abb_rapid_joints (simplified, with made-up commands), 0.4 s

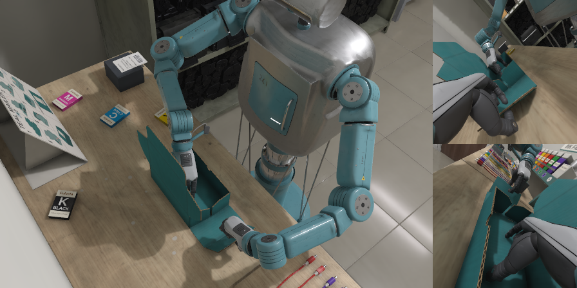R joints 70 22 -86 91 61 -49 9, 472 25 16, 0 0 -100, 46 89 0, 56, tips 15 -1 125, 15 96 126, 6 43 71. L joints 43 40 -27 74 96 -86 -77, 490 256 42, 1 -23 -97, -5 97 -23, 10, tips 17 -24 107, 19 -53 108, 6 -43 74. Torso joints 348. Base. Camera 919 648 1169, -42 -48 -77, -79 61 5
T_ROB_R: MoveAbsJ [70.0,21.6,-85.6,91.2,60.8,-48.8,8.9], v10, fine, tool0;
T_ROB_R: g_MoveTo 56.2;
T_ROB_R: Set_thumb [14.5,-1.4,125.5];
T_ROB_R: Set_index [14.8,96.3,125.9];
T_ROB_R: Set_middle [6.2,43.4,71.1];
T_ROB_L: MoveAbsJ [42.6,39.9,-26.7,73.6,96.1,-85.7,-77.2], v10, fine, tool0;
T_ROB_L: g_MoveTo 9.6;
T_ROB_L: Set_thumb [17.0,-23.6,106.8];
T_ROB_L: Set_index [19.3,-53.0,108.1];
T_ROB_L: Set_middle [6.3,-43.5,74.2];
Set_torso [348.4];
Set_base [0.0,0.0,0.0];

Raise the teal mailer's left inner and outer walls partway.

T_ROB_R: MoveAbsJ [68.6,22.2,-86.2,90.6,60.0,-47.1,8.3], v30, fine, tool0;
T_ROB_R: g_MoveTo 56.3;
T_ROB_R: Set_thumb [14.6,-2.4,125.4];
T_ROB_R: Set_index [14.9,96.4,126.8];
T_ROB_R: Set_middle [6.2,43.4,68.3];
T_ROB_L: MoveAbsJ [43.2,39.7,-27.3,74.0,95.5,-85.9,-76.0], v10, fine, tool0;
T_ROB_L: g_MoveTo 0.0;
T_ROB_L: Set_thumb [18.0,-32.3,103.6];
T_ROB_L: Set_index [20.2,-47.9,103.8];
T_ROB_L: Set_middle [6.4,-43.5,69.9];
